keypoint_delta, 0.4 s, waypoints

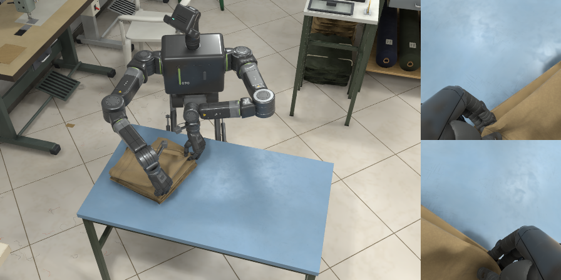R -224 1493 1267, -32 87 37, 78 47 -41, 0, tips 25 47 121, 22 64 127, 3 54 124, -13 51 122, -28 53 109. L -115 1494 1441, -47 87 15, -69 -47 55, 0, tips 18 -44 122, 21 -60 126, 5 -57 125, -12 -51 119, -28 -52 109. Base. Camera 1565, -1 70 72, 100 1 0

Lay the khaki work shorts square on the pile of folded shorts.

R502502497501500500501500500t497532479i497468486m501490495r500500500l500500500 L504502497500500499500500499t504464477i498528487m500513493r500500500l500500500 B500500500
